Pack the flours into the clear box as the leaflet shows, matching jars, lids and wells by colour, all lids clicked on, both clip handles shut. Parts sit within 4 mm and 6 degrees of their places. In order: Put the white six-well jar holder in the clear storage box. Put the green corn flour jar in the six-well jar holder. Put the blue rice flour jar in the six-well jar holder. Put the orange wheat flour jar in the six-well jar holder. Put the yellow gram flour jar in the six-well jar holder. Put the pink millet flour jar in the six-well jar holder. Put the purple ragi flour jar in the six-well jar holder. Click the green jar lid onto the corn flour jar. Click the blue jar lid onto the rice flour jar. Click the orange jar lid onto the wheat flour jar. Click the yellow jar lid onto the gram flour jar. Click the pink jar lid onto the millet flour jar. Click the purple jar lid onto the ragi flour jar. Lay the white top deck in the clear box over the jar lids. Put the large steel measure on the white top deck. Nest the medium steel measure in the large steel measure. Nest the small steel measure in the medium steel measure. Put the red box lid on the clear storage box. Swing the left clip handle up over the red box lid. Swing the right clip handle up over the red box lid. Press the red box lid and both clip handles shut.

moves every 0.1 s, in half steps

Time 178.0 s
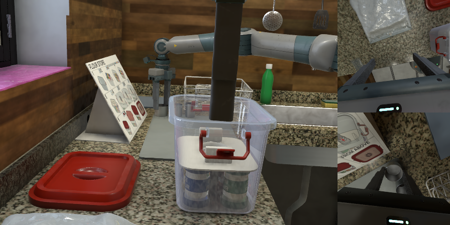C513 R492585646500600500564500577057e575508625 L517521362500600500514500599128e591483331

R502442499
R503410490e502452493
R509392476
R515398446
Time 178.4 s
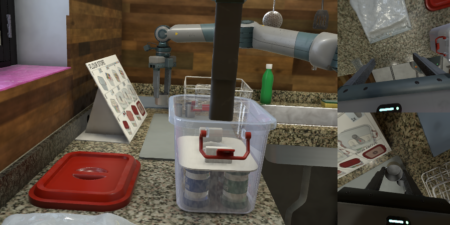C513 R492570644500600501564500577057e576501626 L517521362500600500514500599128e591483331

R522418416
R524442392
R527456383
R527462376
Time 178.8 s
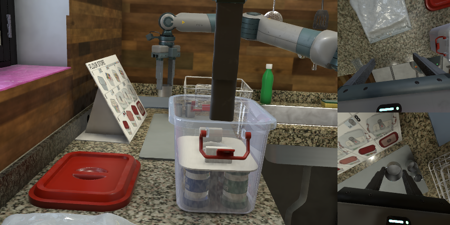C513 R496559625500600501564499577057e581493628 L517521362500600500514500599128e591483331

R529464376e508470497
R529466376e501470491
R529466376e495472487
R529466376e487474481
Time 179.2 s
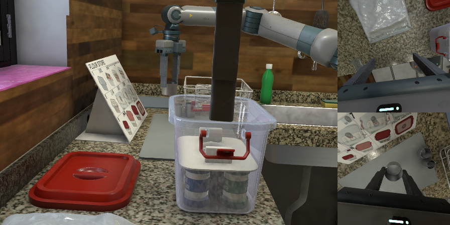C513 R501553603500600501564499577057e583487628 L517521362500600500514500599128e591483331

R527466376e483472476
R527466376e479470471
R527466376e476472468
R527464376e472470463
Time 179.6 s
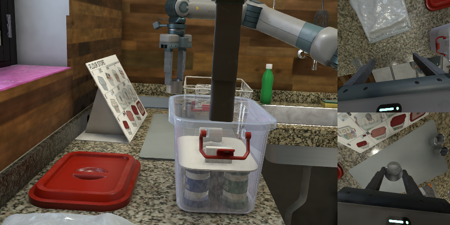C513 R505547581500600501564499577057e580482624 L517521362500600500514500599128e591483331

R527464378e468470458
R527466378e467470454
R527466378e464466447
R527466378498500501500e466464444
